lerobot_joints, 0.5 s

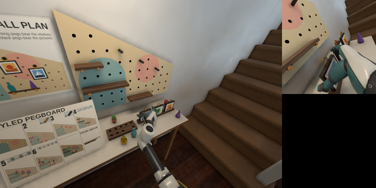R joints 16 12 84 -58 -41 142, 612 -396 106, 94 -4 -35, 2 -99 16, 96, tips 15 -19 119, 21 113 120, 4 114 121, -12 114 118, -28 111 97. Torso joints 248. Base. Head -30 27. Camera 132 -49 645, 71 -44 -55, -49 -87 6
{"j1.pos": 15.8, "j2.pos": 12.1, "j3.pos": 84.3, "j4.pos": -57.9, "j5.pos": -40.7, "j6.pos": 142.0, "grip.pos": 100, "thumb_x.pos": 15.2, "thumb_y.pos": -19.2, "thumb_z.pos": 118.8, "index_x.pos": 20.7, "index_y.pos": 113.0, "index_z.pos": 119.7, "middle_x.pos": 3.9, "middle_y.pos": 113.5, "middle_z.pos": 121.2, "ring_x.pos": -12.3, "ring_y.pos": 113.8, "ring_z.pos": 117.6, "little_x.pos": -27.9, "little_y.pos": 110.5, "little_z.pos": 97.5, "t1.pos": 248.5, "forward.pos": 0.0, "left.pos": 0.0, "turn_left.pos": 0.0, "pan.pos": -29.7, "tilt.pos": 27.1}

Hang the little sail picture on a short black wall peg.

{"j1.pos": 17.7, "j2.pos": 11.8, "j3.pos": 80.7, "j4.pos": -59.7, "j5.pos": -39.5, "j6.pos": 144.1, "grip.pos": 100, "thumb_x.pos": 15.4, "thumb_y.pos": -19.5, "thumb_z.pos": 118.0, "index_x.pos": 20.6, "index_y.pos": 113.2, "index_z.pos": 119.6, "middle_x.pos": 3.8, "middle_y.pos": 113.7, "middle_z.pos": 121.2, "ring_x.pos": -12.3, "ring_y.pos": 114.5, "ring_z.pos": 117.2, "little_x.pos": -27.9, "little_y.pos": 110.5, "little_z.pos": 97.5, "t1.pos": 248.5, "forward.pos": 0.1, "left.pos": -0.2, "turn_left.pos": 0.0, "pan.pos": -29.6, "tilt.pos": 27.1}
